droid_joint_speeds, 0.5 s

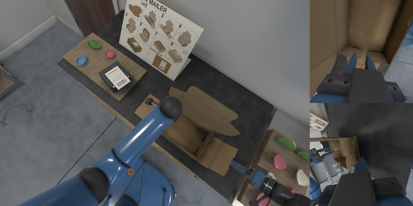R joints 17 9 77 46 -94 -19, 493 -179 77, 10 72 -69, 7 -69 -72, 0. L joints -7 4 96 -2 -91 -83, 488 171 76, 15 1 -99, -99 1 -15, 28. Torso joints 845. Base. Camera 308 146 726, 28 16 -95, 61 -79 5

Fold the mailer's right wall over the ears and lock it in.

[-0.15, -0.06, 0.14, 0.14, 0.03, 0.17, 0.49, 0.00, 0.00, 0.00, 0.00, 0.00, 0.00, 0.68, 0.000, 0.000, 0.000, 0.000]
